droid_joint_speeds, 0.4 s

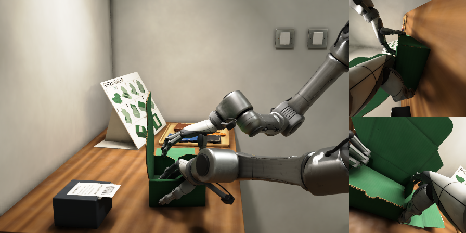R joints 32 17 -52 101 -7 -82 64, 644 -31 59, 20 0 -98, 98 -2 20, 104, tips 11 3 136, 25 128 125, 7 130 126, -11 129 121. L joints 35 52 -61 100 45 -13 -39, 685 180 34, 71 -10 -70, -2 99 -16, 32, tips 15 -26 134, 24 -75 135, 6 -75 136, -11 -75 131. Torso joints 779. Base. Camera 538 1118 463, 12 -97 -22, -99 -13 -1

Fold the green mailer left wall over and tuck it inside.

[0.00, 0.00, 0.00, 0.00, 0.00, 0.00, 0.00, 0.08, 0.000, 0.000, 0.000, 0.000, 0.000, 0.000, 0.000, 0.000, 0.000, 0.000, 0.000, 0.000, 0.00, 0.00, 0.01, 0.01, -0.01, -0.01, 0.01, 0.69, 0.000, 0.000, 0.000, 0.000, 0.000, 0.000, 0.000, 0.000, 0.000, 0.000, 0.000, 0.000, 0.000, 0.000, 0.000, 0.000]
